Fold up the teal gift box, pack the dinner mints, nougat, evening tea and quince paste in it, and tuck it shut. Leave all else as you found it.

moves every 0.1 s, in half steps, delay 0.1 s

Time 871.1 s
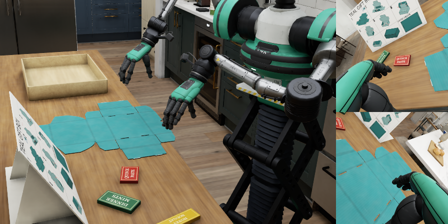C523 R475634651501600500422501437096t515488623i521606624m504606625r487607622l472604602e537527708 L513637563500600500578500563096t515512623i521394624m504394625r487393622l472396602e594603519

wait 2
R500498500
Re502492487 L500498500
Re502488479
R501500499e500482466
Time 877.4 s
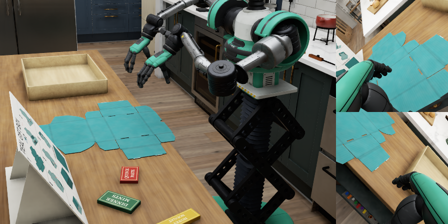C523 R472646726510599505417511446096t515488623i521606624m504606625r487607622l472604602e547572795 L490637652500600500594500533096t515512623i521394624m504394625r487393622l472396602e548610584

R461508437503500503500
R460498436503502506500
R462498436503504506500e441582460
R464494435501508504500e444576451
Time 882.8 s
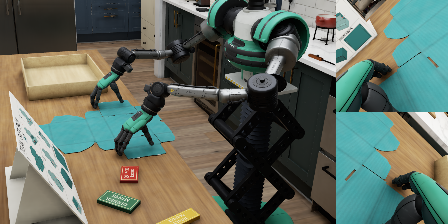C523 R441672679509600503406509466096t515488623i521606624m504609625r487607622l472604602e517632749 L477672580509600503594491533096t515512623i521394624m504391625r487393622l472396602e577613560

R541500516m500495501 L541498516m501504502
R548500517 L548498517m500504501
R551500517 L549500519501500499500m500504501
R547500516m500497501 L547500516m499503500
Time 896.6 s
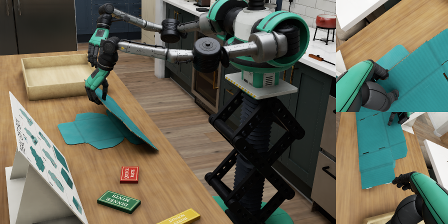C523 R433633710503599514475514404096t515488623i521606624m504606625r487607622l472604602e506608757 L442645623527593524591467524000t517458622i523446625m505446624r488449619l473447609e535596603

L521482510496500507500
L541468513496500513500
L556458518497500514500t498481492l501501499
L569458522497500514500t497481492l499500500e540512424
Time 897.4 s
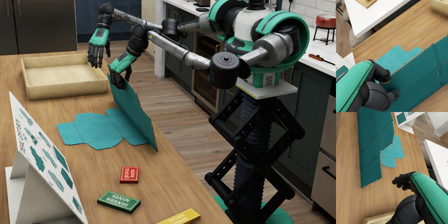C523 R433633710503599514475514404096t515488623i521606624m504606625r487607622l472604602e506608757 L466632632511598519595484526000t516459623i523446625m505446624r488450618l472447609e550603578

L580500528
L579510526
L576520526t500476490i500521490m500503499e526512478
L573532526
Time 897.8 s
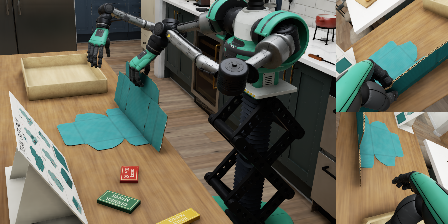C523 R433633710503599514474514404096t515488623i521606624m504606625r487607622l472604602e506608757 L482633638509598519596486526000t515460623i519447624m505447625r488451618l473448609e556606572

L572542525t500474488
L566554522
L556562518
L545572515i499519491m500501499r501503498
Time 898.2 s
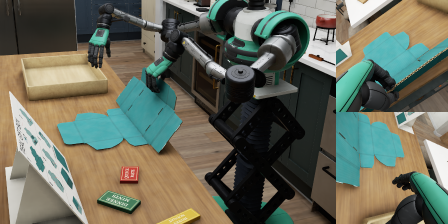C523 R433633710503599514475514404096t515488623i521606624m504606625r487607622l472604602e506608757 L496643643509598519596486526000t515461624i520448624m505447625r488451618l473448609e561611569

L534580512501500496500
L516582504501500493500
L496580499502500490500e510520504
L476568490503500492500
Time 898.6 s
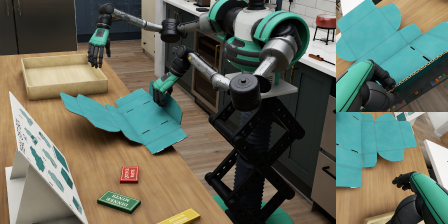C523 R433633710503599514475514404096t515488623i521606624m504606625r487607622l472604602e506608757 L499659644513597519595482526000t515461624i520448625m504447624r489450618l473448609e565617570

L461552485501500493500
L455534483500500494500
L456520484501500496500
L465508487
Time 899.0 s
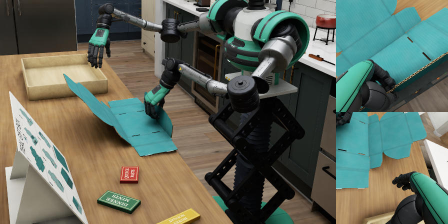C523 R433633710503599514475514404096t515488623i521606624m504606625r487607622l472604602e506608757 L491668641517596520594478525000t515461624i520448625m504447624r489450618l473448609e563619572

R500498500 L476504490
hold
L497500500m500502500r500503498
hold
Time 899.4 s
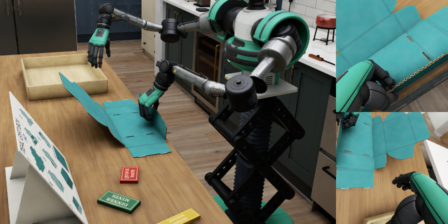C523 R433632710503599514474514404096t515488623i521606624m504606625r487607622l472604602e506608757 L488668640517596521594478525000t515461624i520448625m504447625r488450618l473448609e562619573

hold
R516504493497498500500t500502501i500493502m500497500r500497500l500498501 L497502500501500493500
R535510488494496500500t500508502i500487502m500492500r500492500l500494503 L494502497503500486500
R557516481493494501500t500512501i500485501m500488500r500488500l500492504 L490502496504500479500
R574522475492492500500t500513501i500489500m500488500r500488500 L486504494507500473500
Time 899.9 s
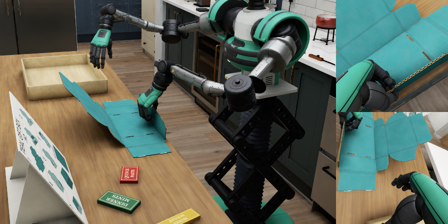C523 R438634708503599511476511404090t515492624i521595626m504600625r488601622l472600604e510612762 L487668639523595522593472525000t514461624i520448625m504447625r488449618l473448609e560618575

R584524471489490500500t500509500i500490500m500488500r500488500l501495502e546520553 L484504496509502469500
R587526471487488501500i500489500m500488500r500488500l501493503 L483506494507502468500
R588526470489488500500t500503498i500489500m500488500r500488500l500488503 L483508494507502468500
R588526470489488500500t500508500i500489500m500488500r500488500l500485502 L483512494506500469500
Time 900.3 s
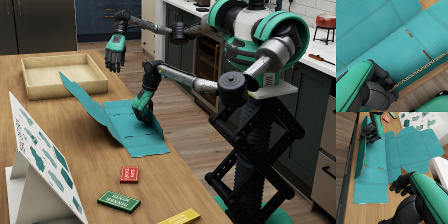C523 R456639702500600504484504401063t515504625i521580626m504584625r488584622l473592608e521615773 L484669639543586527584451522000t514461624i520448625m504447625r488450618l473448609e553617581

R587526468489490500500t500511500i500494500m500488500r500488500l500488500 L485514493506502469500t501472487i499518491m500502499r500502499
R587526468487490501500t500511500i500494500m500495500r500495500l500491499 L487516493506502472500
R585528470487488501500t500510500m500495500r500495500l500497500 L492514494503502483500
R582530473489488500500t500502500m500499500l500496500 L497510497500502497500i498516492
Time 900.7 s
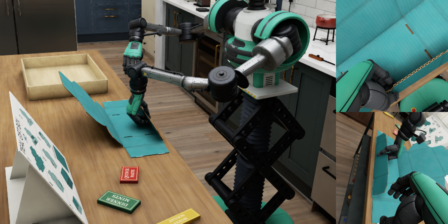C523 R475645695499600495492495400040t515516625i521571626m504573626r488572622l472575609e531615782 L482670638561573531572433518000t515462624i521449624m504448625r488450617l473448609e547616589

R575540480490486498500t500507499i500494499m500495499 L504504499496502513500e514500478
R565550486490486498500t500502500i500500499m500498500l500499500 L511500500494502525500i498515493
R547546493493488499500t500503500i500500499m500499500l500499500 L513498502491502531500i497514493
R527536499494492500500t501511498i500497499m500498499 L514498500491500531500i498517492
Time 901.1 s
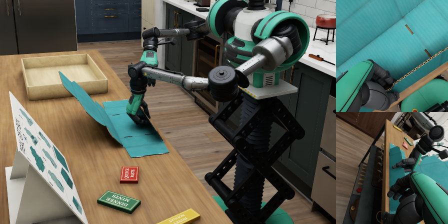C523 R491654691500599488502488401031t515521624i521568625m504569625r488570622l472573609e538614787 L483669638552580528579442518000t515461624i519448625m504447625r488450617l473448609e551616583

R511520500t500502500i500501501m500501500 L514498500493500532500t502472487i501520489
Rt499500500i500502501 L516498502494502531500i500519491
Rt499497501 L517498503494502531500i497516492
L517498503494500531500
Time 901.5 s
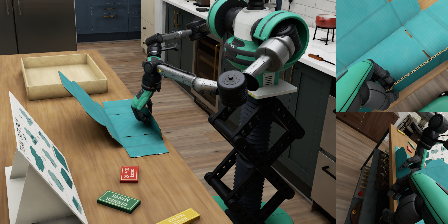C523 R493657691500599486504486401029t515525624i521569626m504569625r488570622l472572609e540614787 L485669638532592523591463521000t515461624i521448625m504447625r488450617l473448609e559618575

L516498504494500531500
L515498507494502531500i495513493e527502476
L516498504494502531500i495512494r501501500
L514500503494502531500i496514493
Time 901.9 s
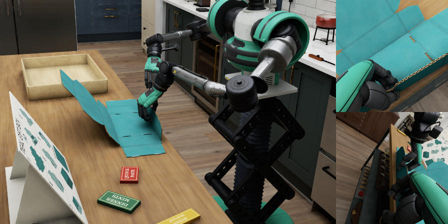C523 R493657691500599486504486401030t515524625i521569626m504570625r488570622l472572609e540614787 L487668639510598518597486522000t516460624i522447625m504446625r488449618l473448609e565619570

L514500503494502531500t500474487i497518491m500504498
L514500503494502528500i496517492
L511500503497500523500
L507500504498500516500
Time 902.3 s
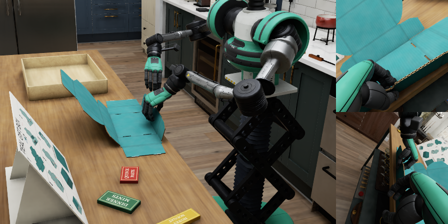C523 R493657691500599486504486401030t515524625i521569626m504570625r488570622l472572609e540614787 L489668639488598513597509521000t516460624i523447625m504446625r489448618l473448609e571621568

hold
hold
hold
Lt500486495i498509497m500502500r500501499
Lt500499500i500501500m500501500r500501500
